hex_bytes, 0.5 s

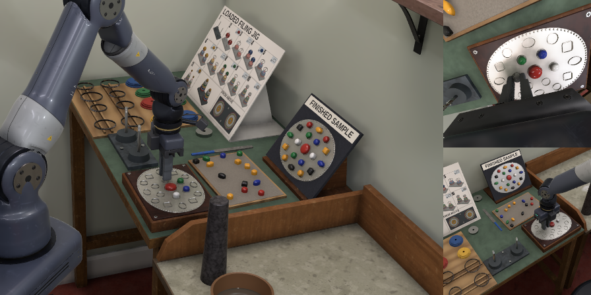R -77 914 1575, -1 100 0, 40 0 -92, 14. Camera 972, 3 47 88, 100 -7 0

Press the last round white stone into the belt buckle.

7FD7FE858800800800FFF
